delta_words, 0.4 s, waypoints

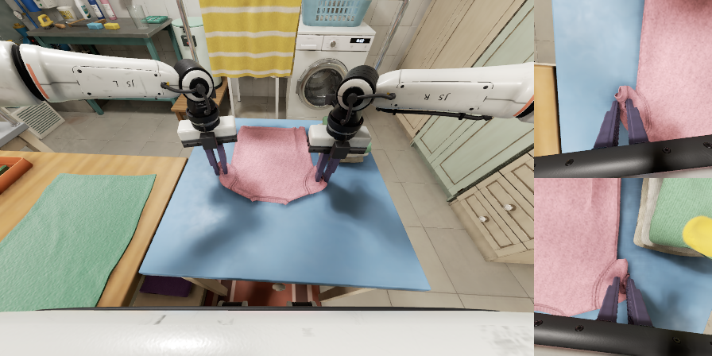R 163 413 327, 0 100 1, 100 0 -4, 14. L -140 412 354, 0 100 0, 99 0 17, 13. Base. Head 0 52. Camera 1228, 0 79 62, 100 0 0

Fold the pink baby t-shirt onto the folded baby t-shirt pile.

R left 2 down 4 near 1 tipaway 0 close 7 L right 2 down 3 close 7 B500500500
